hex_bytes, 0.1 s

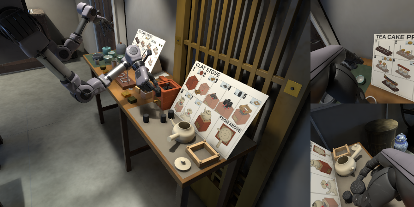R 10 489 890, 68 73 -3, -17 12 -98, 14, tips 14 25 124, 22 64 125, 5 45 63, -12 42 56, -28 39 51. L -336 351 1489, 39 92 3, -22 12 -97, 96, tips 15 12 123, 26 -105 124, 5 -106 125, -16 -106 122, -40 -102 103. Base. Camera 646, 0 54 84, 100 0 0

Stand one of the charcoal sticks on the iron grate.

8767077FF800800800FE9800800800800800800800800800800800800800800800800800800800800800000800800800800800800800800800800800800800800800800800800
